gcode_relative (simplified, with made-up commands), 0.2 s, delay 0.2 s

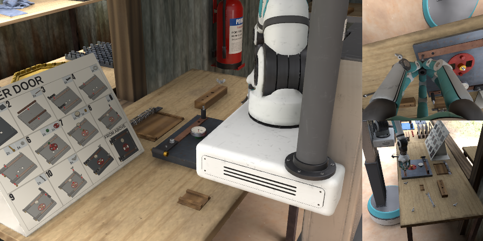R 241 -365 115, 0 0 -100, 92 39 0, 13, tips 0 -14 147, 13 -4 147, 8 12 147, -8 12 147, -14 -5 147. Base. Camera -206 846 704, 48 -76 -44, -85 -52 -3

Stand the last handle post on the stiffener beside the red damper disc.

G91 G1 X-0.1 Y0.1 Z-3.2 A0.0 B0.0 C0.0 S0.0
